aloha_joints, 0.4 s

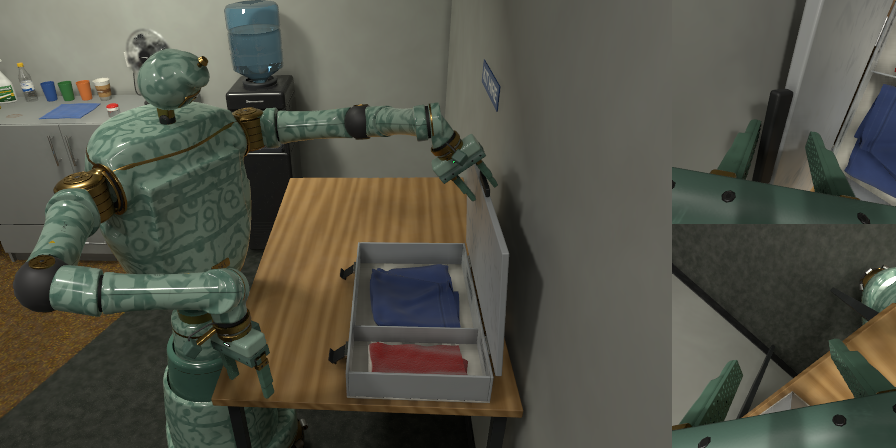R joints 97 46 -102 97 -122 88 -64, 519 -241 215, 14 1 -99, -99 0 -14, 90. L joints 98 36 -74 64 85 -106 1, 683 371 413, 51 36 -78, -65 -44 -62, 47. Torso joints 389. Base. Camera 1133 -685 997, -55 65 -52, 78 63 -5
[1.714, 0.622, -1.294, 1.118, 1.479, -1.859, 0.025, 0.43, 1.699, 0.797, -1.783, 1.692, -2.123, 1.542, -1.110, 0.82, 0.389, 0.000, 0.000, 0.000]

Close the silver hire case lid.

[1.708, 0.687, -1.301, 1.319, 1.587, -1.990, 0.203, 0.43, 1.699, 0.797, -1.783, 1.693, -2.123, 1.542, -1.109, 0.82, 0.389, 0.000, 0.000, -0.001]
